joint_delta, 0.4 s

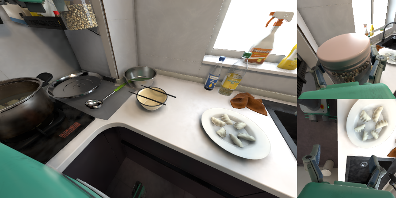R joints 169 -13 -7 120 19 -52 84, 395 -272 1033, 0 0 -100, 98 -17 0, 116. L joints 164 -7 -61 117 103 -99 62, 441 448 1303, 85 -53 -3, -53 -85 0, 106. Torso joints 240. Base. Head 24 40. Camera 120 37 1253, 70 31 -65, 41 -91 0

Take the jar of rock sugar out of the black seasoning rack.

R501500501501501500500500 L463445632602565497393490 B500500500
